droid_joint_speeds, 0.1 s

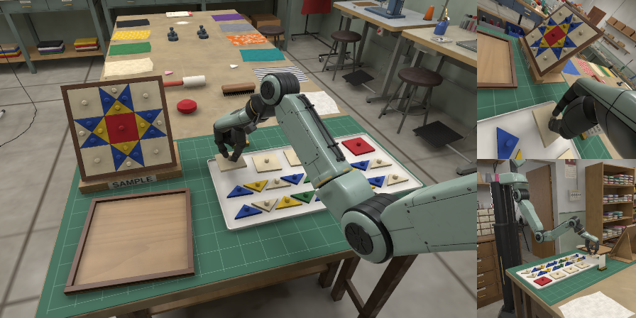R joints 17 27 92 15 -84 -22, 710 -122 71, 1 0 -100, 99 13 1, 0, tips 20 44 148, 21 72 149, 8 53 87, -13 48 77. Torso joints 653. Base. Camera 245 339 583, 53 -57 -63, -73 -69 0

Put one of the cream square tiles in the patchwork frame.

[-0.36, -0.21, 0.51, -0.31, -0.20, 0.44, 1.00, 0.001, 0.011, 0.001, 0.000, 0.000, 0.000, 0.000, 0.002, -0.023, 0.000, 0.000, -0.012, 0.000, 0.000, 0.000, 0.00]
